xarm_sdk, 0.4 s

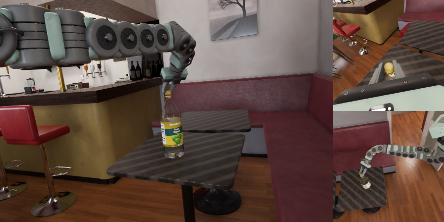R 830 -348 1067, 69 33 -64, 43 -90 0, 30. Base. Camera -244 -409 1173, 98 7 -19, 5 -99 -10
arm.set_servo_cartesian([830.2, -348.4, 1066.6, 179.8, -49.9, 25.8])
arm.set_gripper_position(234)
base.move(0.0, 0.0, 0.0)

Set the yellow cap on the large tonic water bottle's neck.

arm.set_servo_cartesian([828.9, -347.5, 1059.4, 180.3, -49.6, 22.9])
arm.set_gripper_position(3)
